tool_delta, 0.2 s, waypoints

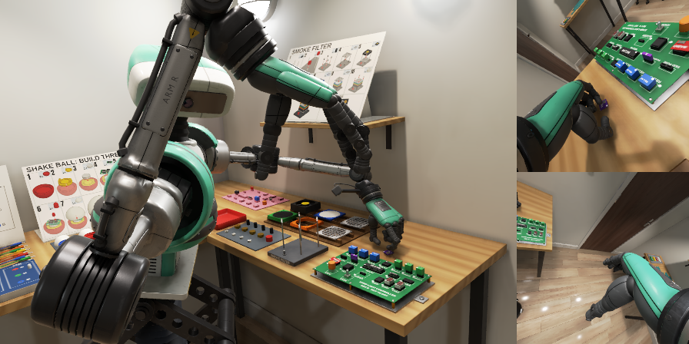R 54 102 471, 0 100 -1, 100 0 6, 96, tips 15 -12 123, 21 106 124, 4 106 125, -13 107 122, -28 104 102. L 312 472 1015, 1 100 -3, -42 3 91, 15, tips 17 -26 106, 17 -69 108, 6 -44 74, -10 -40 66, -21 -39 59. Base. Camera 486, -2 21 98, 100 9 0

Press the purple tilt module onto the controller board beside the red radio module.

R500500500 L499499498500500500501t499501500i500500500m500500500r500500500l501500499 B500500500
